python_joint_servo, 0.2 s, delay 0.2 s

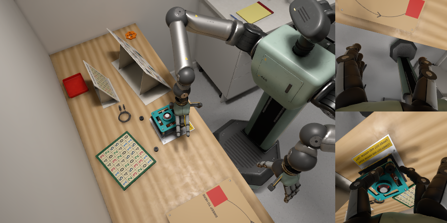R joints 115 43 -116 114 -72 12 104, 492 -208 125, 3 5 -100, 56 82 5, 37, tips 0 -28 145, 23 103 128, 0 26 147, -23 103 128. L joints 151 47 -132 120 -78 36 -118, 439 282 278, 0 0 -100, 0 -100 0, 126, tips 0 76 145, 23 -74 147, 0 -74 147, -23 -74 147. Torso joints 698. Base. Camera 888 263 1222, -29 -43 -86, -80 61 -4
right.servo_j([2.009, 0.753, -2.019, 1.997, -1.258, 0.217, 1.814])
right.gripper.move(0.037)
right.move_thumb(0.000, -0.028, 0.145)
right.move_index(0.023, 0.103, 0.128)
right.move_middle(0.000, 0.026, 0.147)
right.move_ring(-0.023, 0.103, 0.128)
left.servo_j([2.628, 0.823, -2.301, 2.094, -1.358, 0.626, -2.060])
left.gripper.move(0.126)
left.move_thumb(0.000, 0.076, 0.145)
left.move_index(0.023, -0.074, 0.147)
left.move_middle(0.000, -0.074, 0.147)
left.move_ring(-0.023, -0.074, 0.147)
torso.move(0.698)
base.move(0.000, 0.000, 0.000)

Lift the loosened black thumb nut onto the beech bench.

right.servo_j([2.022, 0.731, -2.045, 2.012, -1.251, 0.187, 2.542])
left.servo_j([2.629, 0.823, -2.301, 2.093, -1.358, 0.627, -2.061])
